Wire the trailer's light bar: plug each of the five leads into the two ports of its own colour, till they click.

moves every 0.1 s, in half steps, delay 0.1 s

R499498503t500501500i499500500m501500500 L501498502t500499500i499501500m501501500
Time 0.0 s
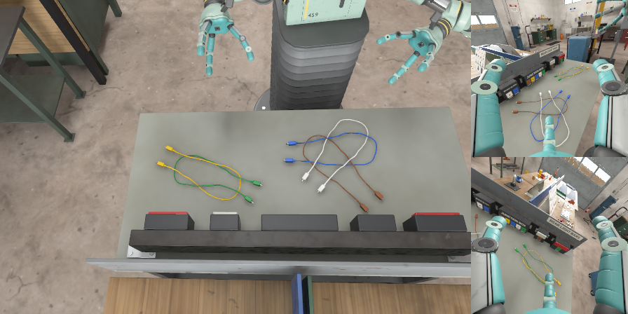C565 R475679404507532405400502493142t500418647i571541647m429541647e418684498 L603704414421512440442457569142t500582647i571459647m429459647e696738482

R501500502t500509500i492496500m508496500 L503496503t500491500i492505500m508505500
R500502500t500512500i490494500m510494500 L506496504t500488500i490506500m510506500
R502504499t500511500i491494500m509494500 L506496506t500489500i490505500m510505500
Rt500508499i491495499m509495499 Lt500492500i490505500m510505500
Rt500506500i491495500m509495500 Lt500494500i490505500m510505500
Rt500505500i491495500m509495500 Lt500495500i491506500m509506500
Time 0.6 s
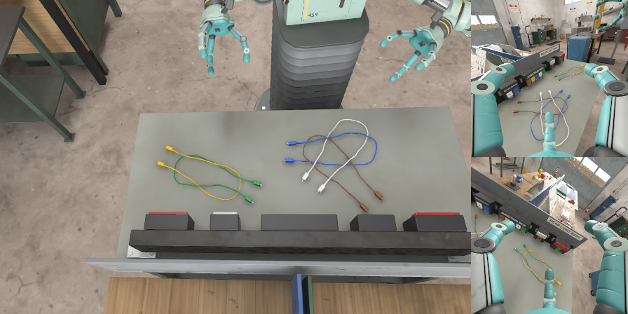C565 R475680404507532405400502494116t500433647i557533647m443533647e418685498 L604704414421512440442457569116t500567647i557467647m443467647e696738483

Rt500506500i490494500m510494500 Lt500495500i491506500m509506500
Rt500507500i490494500m510494500 Lt500493500i490506500m510506500
Rt500508500i490494500m510494500 Lt500492500i490506500m510506500
Rt500508500i490494500m510494500 Lt500491500i490506500m510506500
R499496504t500508500i490494500m510494500 L501496504t500492500i490506500m510506500
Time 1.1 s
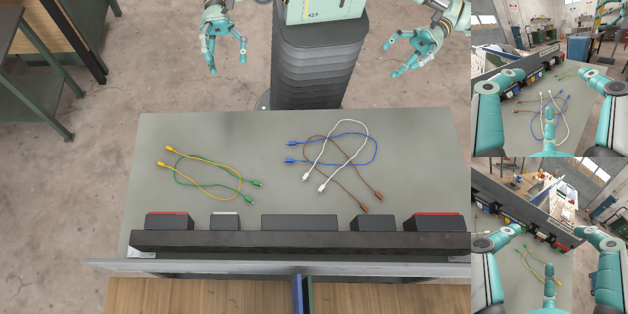C565 R475680404507532405400502494087t500444647i542525647m458525647e418684498 L604704414421512440442457569087t500557647i542476647m458476647e696738483

R500496506t500508500i490494500m510494500 L502494506t500492500i489506500m511506500
Rt500508500i489494500m511494500 Lt500492500i489506500m511506500
Rt500511500i489494500m511494500 Lt500489500i489506500m511506500
Rt500512500i489494500m511494500 Lt500488500i489506500m511506500
Rt500512500i495497500m505497500 Lt500487500i495503500m505503500
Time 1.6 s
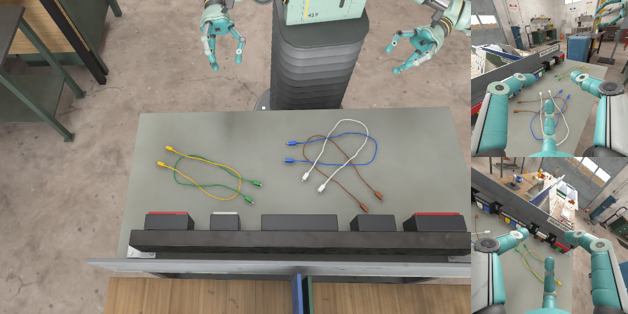C565 R475680404507532405400502494054t500458647i527516647m473516647e418685498 L604703414421512440442457569053t500542647i527485647m473485647e696737483

Rt500512500i495497500m505497500 Lt500487500i495503500m505503500
Rt500513500 Lt500487500 B500499500
Rt500504499i493496498m507496498 Lt500491497i486508495m514508495 B500493498
Rt500514494i479488489m521488489 L499498503t500497499i499501499m501501499 B500482496
Rt500504499i496497498m504497498 Lt500498500 B500469493
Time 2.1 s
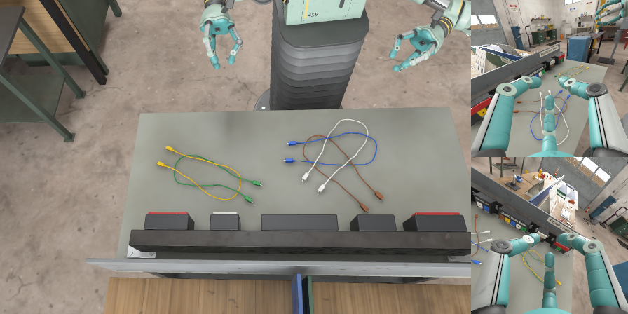C565 R475679404507532405400502494033t500474647i520512647m480512647e417685498 L603703414420512441442457569029t500525646i518489646m482489646e695737483

R482502502t500512496i490494494m510494494 Li505497502m495497502 B501457490
Rt500497503i511506505m489506505 B501447488
B501441487
Rt500494503i510506505m490506505 B500439486
B500441486
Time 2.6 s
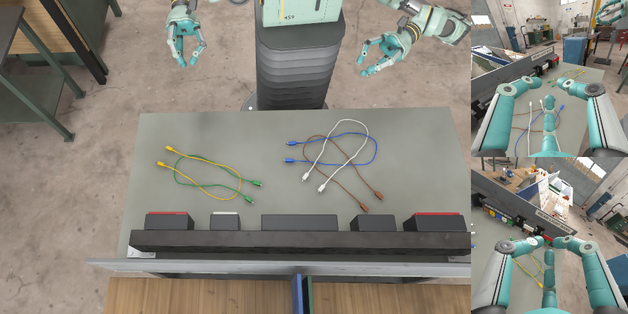C565 R447680405503532405400503497021t500479646i515509645m485509645e393686501 L575703411418512444444457571029t500523646i520489647m480489647e671737475

B500445487
B500452489
B500462491
B501474494
B501487497
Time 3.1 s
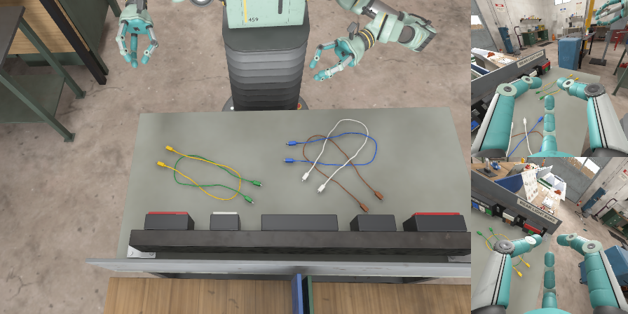C565 R414680410499532405400503502029t500477647i520511647m480511647e365684508 L543703410416512447448457574029t500523646i520489647m480489647e642737470

hold
hold
hold
hold
hold
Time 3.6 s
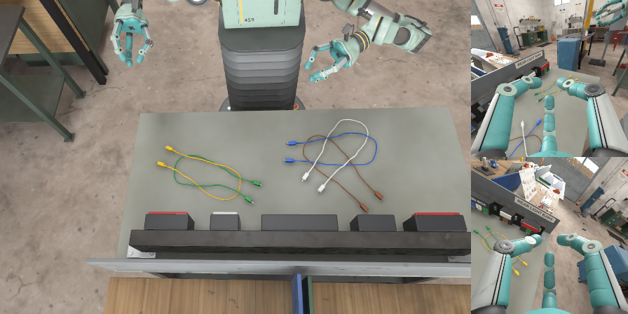C565 R413679410499532405400502502029t500477647i520511647m480511647e362684509 L541703409416512447448457574029t500523646i520489647m480489647e639737470

hold
hold
hold
hold
hold
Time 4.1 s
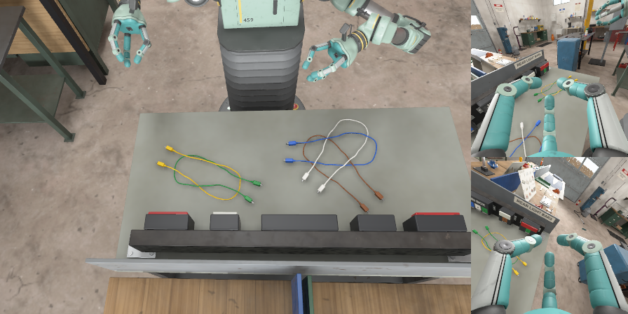C565 R411679410499532405400502502029t500477647i520511647m480511647e362685508 L540703409416512448448457574029t500523646i520489647m480489647e638737469

hold
hold
E504500
E524498
E554496
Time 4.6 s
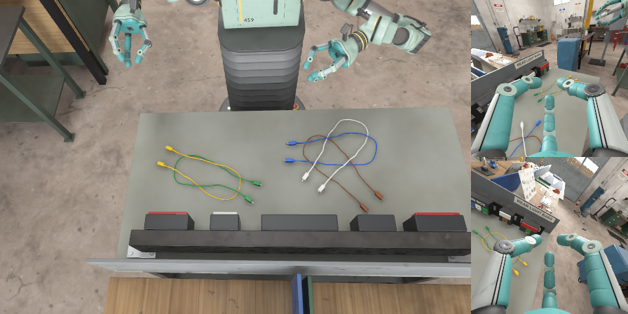C565 R411680410499532405400502502029t500477647i520511647m480511647e362685508 L540703409416512448448457574029t500523646i520489647m480489647e638737469

E582494
E593494
E580495
E551497
hold
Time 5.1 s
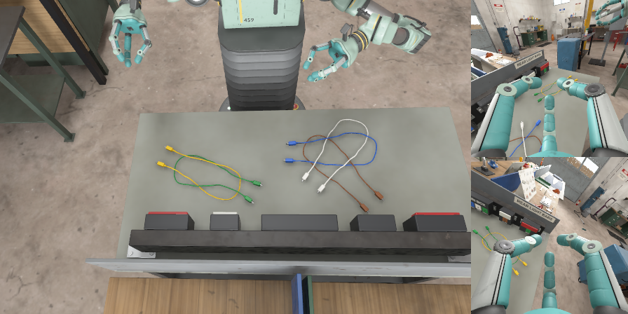C565 R411679410499532405400502502029t500477647i520511647m480511647e362685508 L540703409416512448448457574029t500523646i520489647m480489647e639737469

hold
hold
hold
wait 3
R504502502502498498500
R510510500504496492500
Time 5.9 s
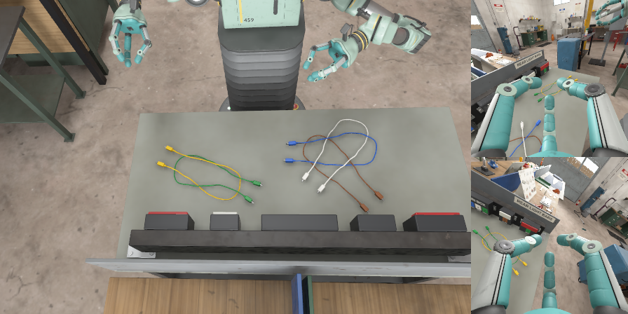C565 R411680410499532405400503502029t500477647i520511647m480511647e362685508 L540703409416512448448457574029t500523646i520489647m480489647e639737469

R518522499509494482500e498506494
R528534497513492472500e498506494
R540548495519488461500e498506494
R552558496524486449500e498512488
R562566498530486437500e496516486
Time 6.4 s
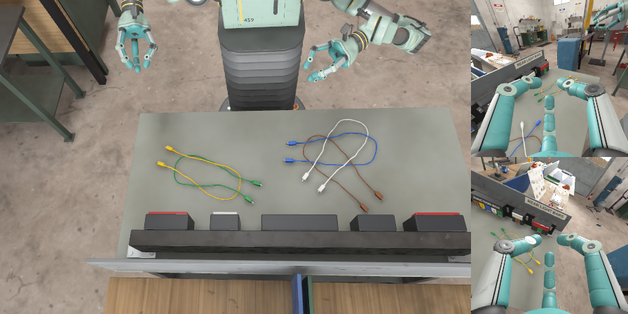C565 R418687409512540409403522497029t500477647i520511647m480511647e362686507 L540703409416512448448457574029t500523646i520489647m480489647e638737469

R572568502536486427500e497520482
R580568506543488415500e497520482
R584564511549492405500e497522482
R586556513555496396500e497530478
R582546513561500388500e497532480
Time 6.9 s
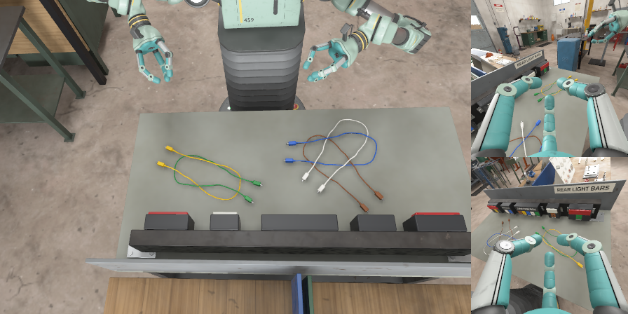C565 R434701410545548425432573506029t500477647i520511647m480511647e361690504 L540703409416512448448457574029t500523646i520489647m480489647e638737469

R576534508566506380500e497534482
R562522502572514374500e496534486
R548514493578520370500e498538484
R529508481582526370500
R509510468584532371500
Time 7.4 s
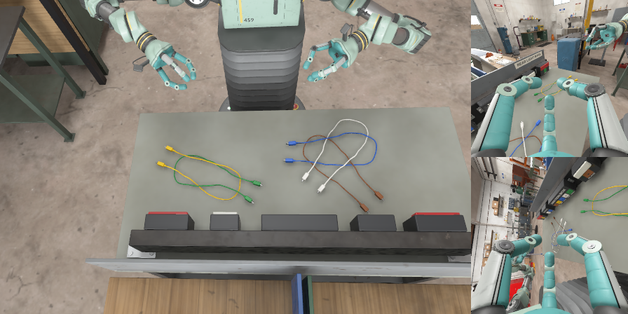C565 R448706410574528439510585551029t500477647i520511647m480511647e361697500 L540703409416512448448457574029t500523646i520489647m480489647e639737469

R487516458586538373500
R468528447588544377500
R450542440586548381500
R436558440583550389500
R426576444579552396500
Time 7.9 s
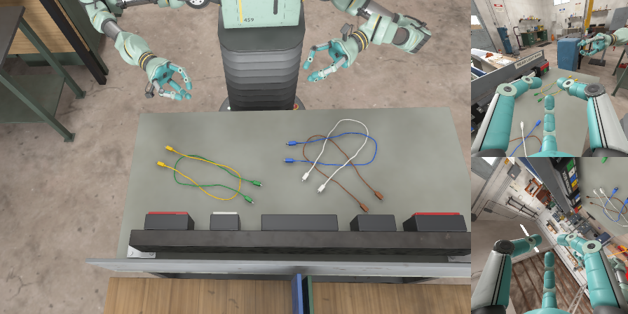C565 R442712398568505427573507568029t500477647i520511647m480511647e361705499 L540703409416512448448457574029t500523646i520489647m480489647e639737469

R419588451573552404500
R419598461567552414500
R421602474560552424500
R428602484554548436500
R436596494548542445500e502516502
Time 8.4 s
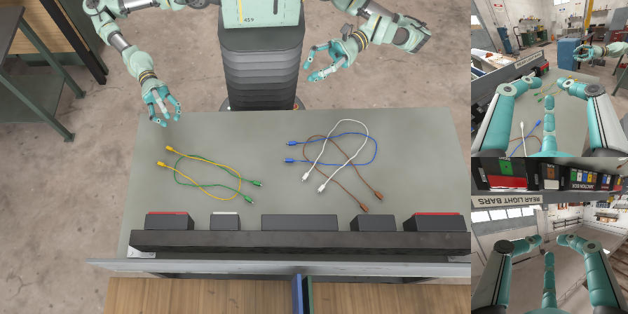C565 R427729390544509411575441531029t500477647i520511647m480511647e361711499 L540703409416512448448457574029t500523646i520489647m480489647e639737469

R446584500539536457500e500508502
R458568505531530467500
R470548505523522477500
R482530505514514486500
R490514506
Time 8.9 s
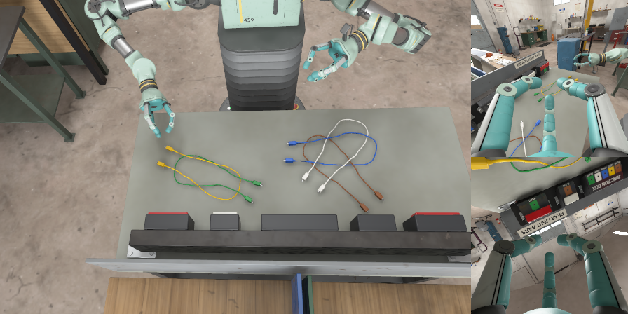C565 R417745389527522406558419498029t500477647i520511647m480511647e361714500 L540703409416512448448457574029t500523646i520489647m480489647e639737469

hold
hold
R500496504500500500500
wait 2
R506498498502500496500
R516502492506502492500
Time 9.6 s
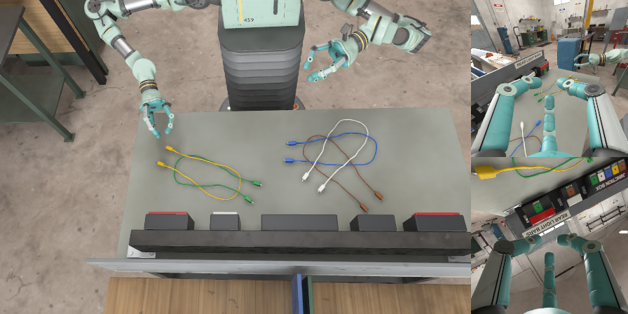C565 R416746389526523406557418496029t500477647i520511647m480511647e361714500 L540703409416512448448457574029t500523646i520489647m480489647e639737469

R531506481512502486500
R545510473519504481500
R557512466525504475500
R567516460531504471500
R573516458533502469500
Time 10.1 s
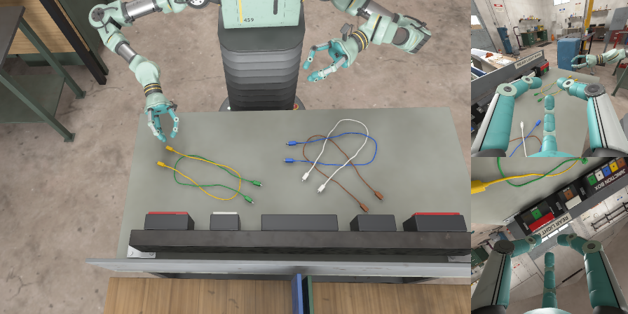C565 R423748384527530408547413486029t500477647i520511647m480511647e364724491 L540703409416512448448457574029t500523646i520489647m480489647e639737469

R577518456535502469500
R577518456535504467500
R577518454535504467500
R575518454535504467500
R575516454535504467500
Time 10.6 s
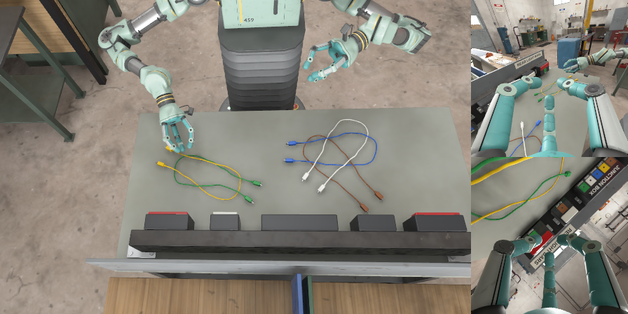C565 R438753375533544416526411464029t500477647i520511647m480511647e372734474 L540703409416512448448457574029t500523646i520489647m480489647e639737469

R575518456535504467500
R573516454535504467500
R573518454535506467500
R573516454533506467500
R573518454533506467500
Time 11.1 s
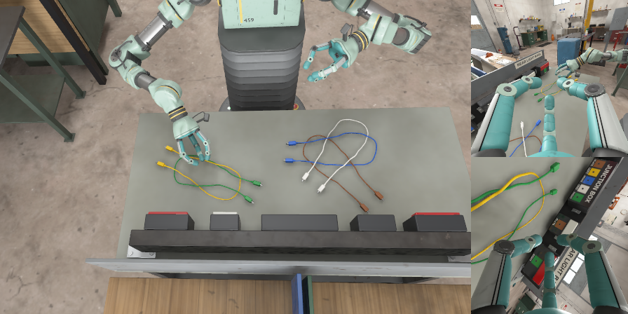C565 R453757365542554427505419442029t500477647i520511647m480511647e383739457 L540703409416512448448457574029t500523646i520489647m480489647e639737469

R573518454533504467500
R571520454533504465500
R571522454533504465500
R569526456535506467500
R567530456535506467500
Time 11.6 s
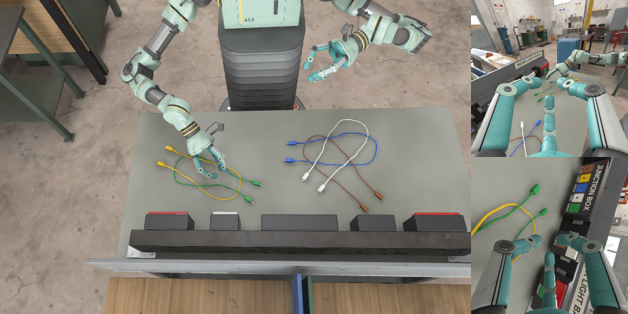C565 R467762357552559438487434426029t500477647i520511647m480511647e392741447 L540703409416512448448457574029t500523646i520489647m480489647e639737469

R559536464531506469500
R549540469527504473500
R533540481521504479500
R520536489516502485500
R508526496
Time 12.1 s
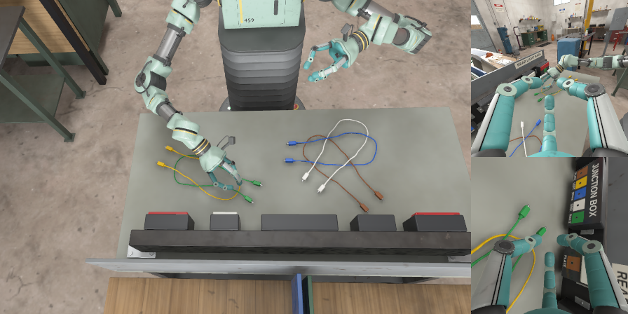C565 R479770349563559449472456415029t500477647i520511647m480511647e405745438 L540703409416512448448457574029t500523646i520489647m480489647e639737469

hold
hold
R500498502
hold
hold
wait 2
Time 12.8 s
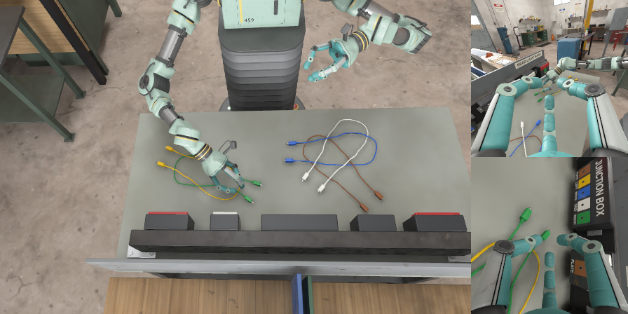C565 R480773349564559451471460413029t500477647i520511647m480511647e406746438 L540703409416512448448457574029t500523646i520489647m480489647e639737469

R498496502
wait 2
R506504492
R514514484500502500500
R527526475
R531534469
R531538469500502500500
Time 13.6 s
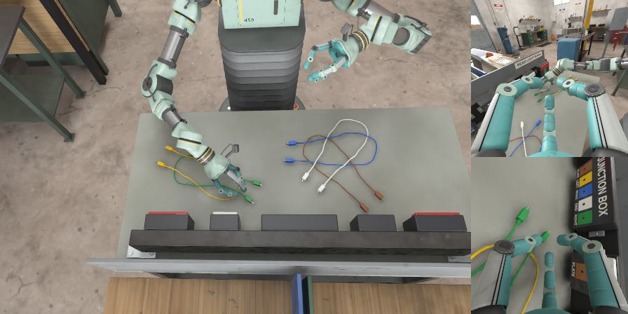C565 R483776345564559451470460413029t500477647i520511647m480511647e411747436 L540703409416512448448457574029t500523646i520489647m480489647e639737469

R527538473
R519532483
R512524490
R504516496
R502512500
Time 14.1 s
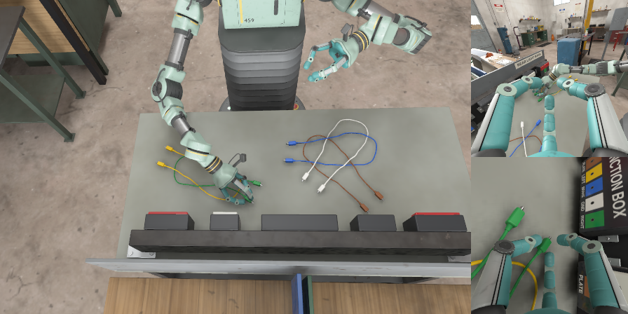C565 R487783341564559450470460414029t500477647i520511647m480511647e418749434 L540703409416512448448457574029t500523646i520489647m480489647e639737469

R500508502
R498506502
R498506502500502500500
Rt500498501
Rm499500500
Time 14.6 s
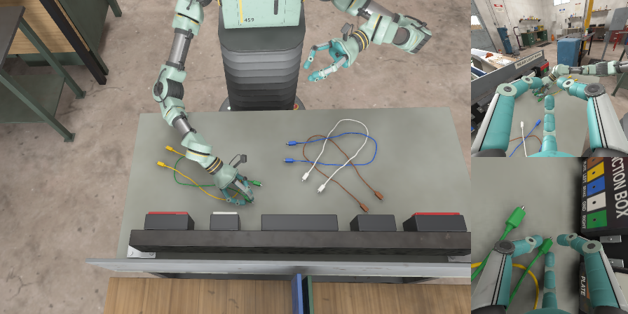C565 R488784341564558450469460414028t500479646i520511647m481512646e419750434 L540703409416512448448457574029t500523646i520489647m480489647e639737469

hold
Rt500497501
hold
R498504502t500506501i493496500m506496500
R498502502t500510501i490494500m509494500
Rt500504501i497498500m503498500
R498500502t500503498i493496497m506496497
R498500502t500504497i493496496m508494496
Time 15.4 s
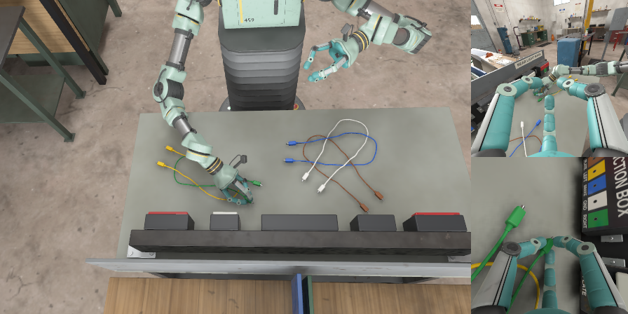C565 R488784341563559450469460414015t500485647i513507647m486509647e419750434 L540703409416512448448457574029t500523646i520489647m480489647e639737469

Rt500503498i494497497m506495497
Rt500501500i500500499m502497499
Ri502501501
hold
Rm502496498
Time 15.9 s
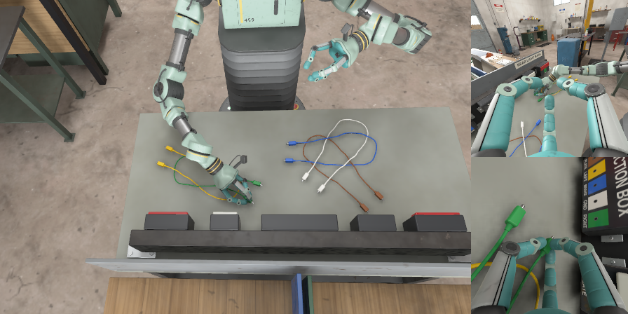C565 R488784341563559450469460414011t500485646i509505644m488509646e419750434 L540703409416512448448457574029t500523646i520489647m480489647e639737469

Rt500504498i498499499m504494497
R496488504t500506497i495497497m507493495
R492476504t500507497i494496496m509492495
R482452503498510500500t500503498i499499499m504494497
R470430505498520498500t500502499i503502502m502495499
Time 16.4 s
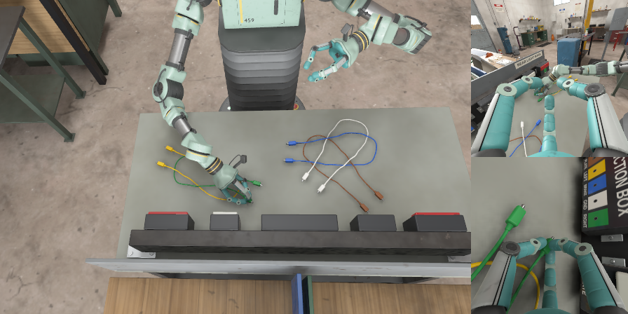C565 R487783341563559450469460414007t500486646i506503642m488508646e417749434 L540703409416512448448457574029t500523646i520489647m480489647e639737469

R446416508496534498500t500503499i502502502m503494498
R424410512496544498500t500503499m502496499
R402420513496548498500
R386438512496552498500
R374460512496552498500m503496498
